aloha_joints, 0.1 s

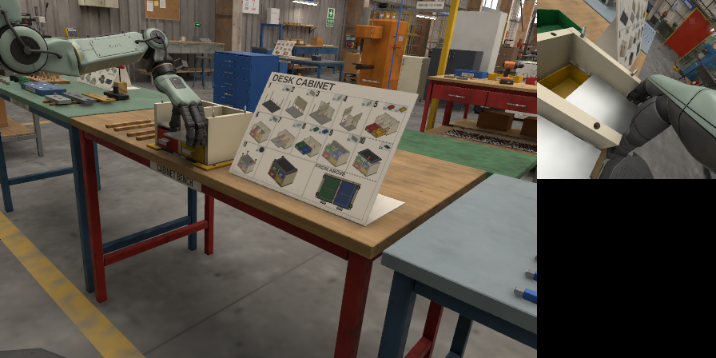R joints -10 12 86 -37 -98 87, 578 -36 944, 1 2 -100, 13 -99 -1, 102, tips 20 -7 149, 27 114 151, 5 114 150, -16 114 146. Torso joints 836. Base. Camera 23 -1021 1233, 62 70 -34, 76 -64 6
[-0.171, 0.214, 1.507, -0.637, -1.702, 1.521, 0.88, 0.020, -0.007, 0.149, 0.027, 0.114, 0.151, 0.005, 0.114, 0.150, -0.016, 0.114, 0.146, 0.836, 0.000, 0.000, 0.000]

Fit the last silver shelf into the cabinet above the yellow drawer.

[-0.171, 0.215, 1.505, -0.637, -1.700, 1.519, 0.88, 0.020, -0.008, 0.149, 0.027, 0.114, 0.151, 0.005, 0.114, 0.150, -0.016, 0.114, 0.146, 0.836, 0.000, 0.000, 0.000]
